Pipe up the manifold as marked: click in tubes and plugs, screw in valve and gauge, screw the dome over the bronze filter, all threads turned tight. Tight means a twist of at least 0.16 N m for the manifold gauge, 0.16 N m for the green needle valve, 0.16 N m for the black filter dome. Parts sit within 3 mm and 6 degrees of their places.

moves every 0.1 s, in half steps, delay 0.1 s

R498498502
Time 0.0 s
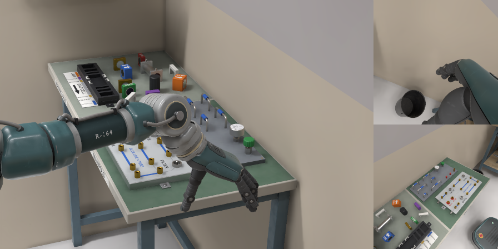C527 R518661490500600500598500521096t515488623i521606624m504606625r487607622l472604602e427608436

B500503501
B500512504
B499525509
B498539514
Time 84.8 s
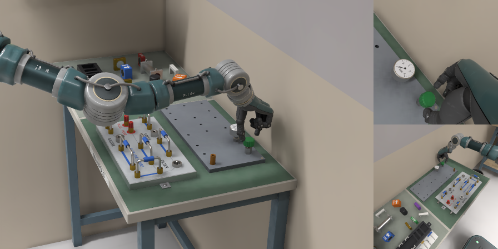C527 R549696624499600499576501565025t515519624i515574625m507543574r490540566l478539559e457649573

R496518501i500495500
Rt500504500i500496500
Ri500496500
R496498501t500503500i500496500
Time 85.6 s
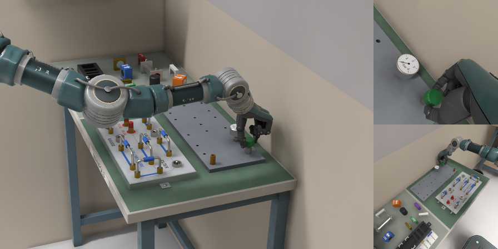C527 R549701624500600499576501565016t515524624i515566626m507543574r490540566l478539559e457650574

R494498499t502518495i503485495
Rm500500497r500500497l501500497
Rt502518495i502484495m500500497r500500497l500500498
Rm500500497r500500497l500500498
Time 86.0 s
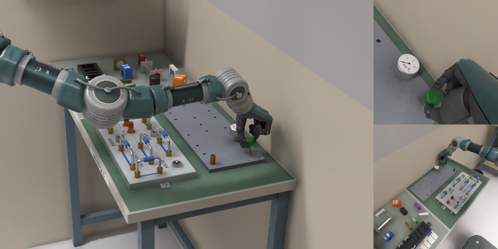C527 R549701624500600499576501566014t515526624i516565625m507543571r490540563l479539557e457651574

Rm500500497r500500497l500500498
R496484501
R492460503m500500497r500501497l501501498
R479442505500494500500
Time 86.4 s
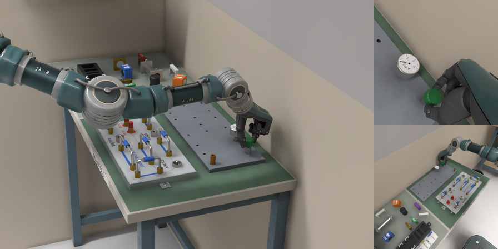C527 R549700624500600499576501565013t515526624i515565625m507543567r490540560l479539554e457650574

R460446511500484500500m500500497r500501498l500501498
R444460515500474500500e495498463
R435476518500466500500e492502465
R433486520500464502500m500501499r499501499l500501499
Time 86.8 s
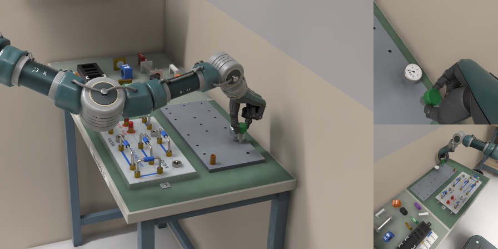C527 R542690626500600499568500573014t515526624i515565625m507543564r490541558l479541552e456649567

R433494522502462502500
R431498522502462502500
R431498520500462500500r500501499
R431498520500462500500
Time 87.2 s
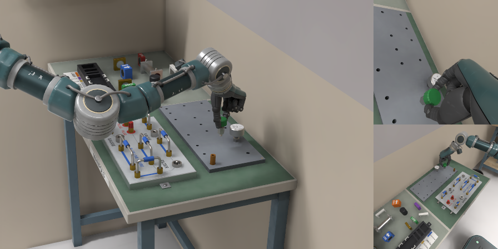C527 R529688630500600500547500588014t515526624i515565625m507544563r490542557l478542551e453651561

R431498520500462502500
R431498520500464502500
R433498520500464502500
R433498520500462502500
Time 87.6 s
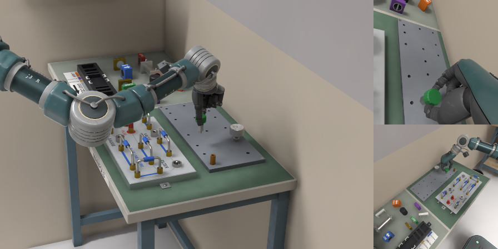C527 R515688634500600499521501598014t515526624i515565625m507544563r490542556l478542551e451654558

R431498522502462500500
R431498522502464500500
R433498520500464502500
R431500520500466502500
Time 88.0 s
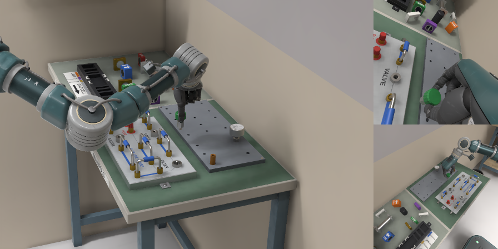C527 R501688638500600500494500600014t515526624i515565625m507544563r490542556l478542551e450656556

R431502522500470500500e498504498
R437506518500480500500
R454512514
R471516508500498502500
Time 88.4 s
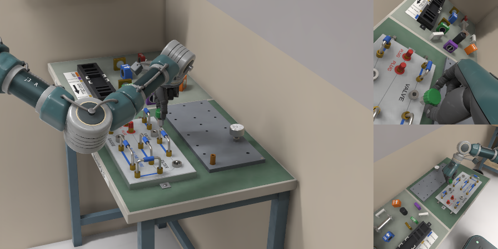C527 R487689642500600500473500596014t515526624i515565625m507544563r490542556l478542551e449657556

hold
R496502501
hold
hold
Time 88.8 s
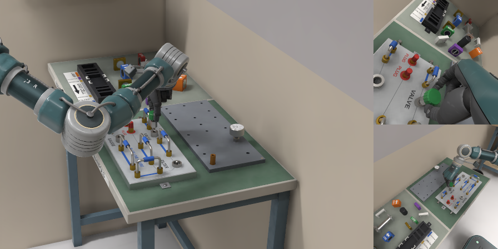C527 R484691643499600499473500596014t515526624i515565625m507544563r490542556l478542551e448658555

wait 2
R498500502500500498500
R498504504
R498506504
R498508502
R498508502
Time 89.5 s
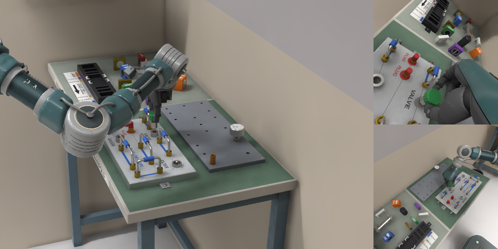C527 R484692643500600500473500596014t515526624i515565625m507544563r490542556l478542551e448659556

R498508502
R498508502
R498508500
R496506500
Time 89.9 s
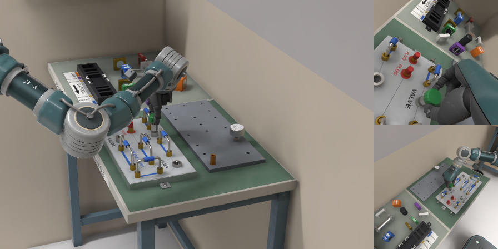C527 R484694643500600500473500596014t515526624i515565625m507544563r490542556l478542551e448659556

hold
hold
R498498500
hold
hold
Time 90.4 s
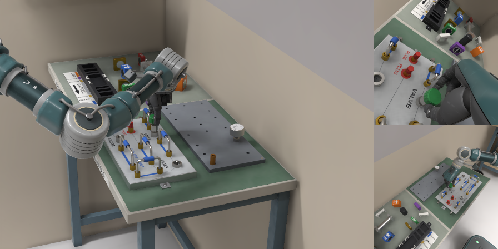C527 R484694643500600500473500596014t515526624i515565625m507544563r490542556l478542551e448659556

hold
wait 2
R496500500500512500500t503525492i504476492r500501500
R494500497500524498500t504528490i505473489
R494500497500538498500t504529490i505472489
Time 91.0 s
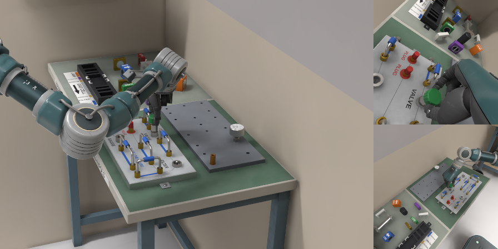C527 R484694643500600500478500598013t515527624i516565625m507544563r490543556l478542551e448660555

R496500500498554500500m500501500
R496500500498574500500
R496500500500592500500e475520475
R496500500500602498500
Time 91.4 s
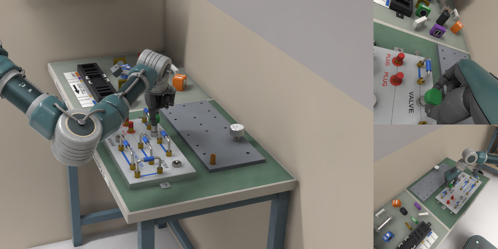C527 R484694643500600499521501598013t514527624i515566625m507545563r490543556l478542551e444660549

R496500500500608498500
R496500501498610498500
R496500501500612500500
R498500502500614498500
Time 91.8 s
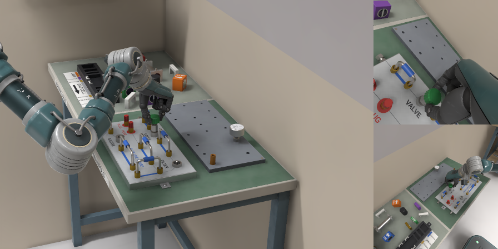C527 R484694643500600499583500556013t515528624i515566625m507545563r490543556l478542551e441667550

R498500502498614498500t504525491i505474490
R498498502498600498500t502512497i502488497
R498498502498576500500t499500500i499500500
R498500502498530500500t501499500i499501500
